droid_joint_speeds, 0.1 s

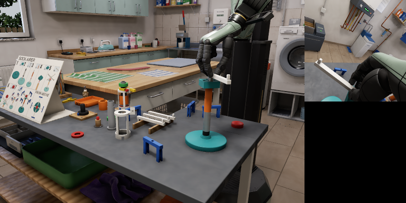R joints -33 37 75 -37 -92 62, 712 273 267, 8 -1 -100, 80 -59 7, 6, tips 19 43 148, 31 69 149, 8 68 149, -14 52 67. Torso joints 787. Base. Camera 1409 692 402, -67 -68 -28, -71 70 0

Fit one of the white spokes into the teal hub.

[0.00, -0.01, -0.03, 0.00, 0.03, 0.03, 1.00, 0.000, 0.000, 0.000, 0.000, 0.000, 0.000, 0.000, 0.000, 0.000, 0.000, 0.000, 0.000, 0.000, 0.000, 0.000, 0.00]
